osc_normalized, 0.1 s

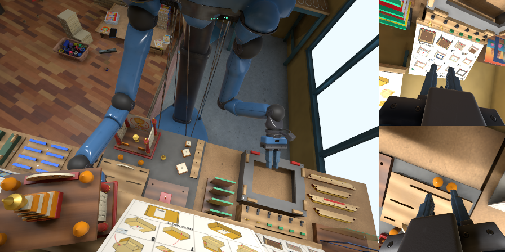R 709 -230 893, 24 19 -95, 51 -86 -4, 35. L 451 458 1070, 84 22 -50, -25 97 0, 21. Base. Camera 764 65 1822, -47 1 -89, -22 97 13

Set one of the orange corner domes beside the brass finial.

[0.022, 0.040, -0.051, -0.013, -0.014, -0.004, 0.26, 0.000, 0.000, 0.000, 0.000, 0.000, 0.000, 0.57, 0.000, 0.000, 0.000]
